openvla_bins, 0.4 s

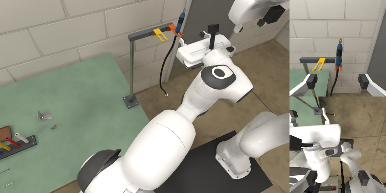R 324 -219 573, -7 52 85, 91 -31 27, 80. L 182 -221 706, -46 -78 43, 89 -36 29, 80. Camera 1070, 7 -52 -85

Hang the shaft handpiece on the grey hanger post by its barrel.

128 128 128 128 128 128 255 130 130 126 128 128 128 255
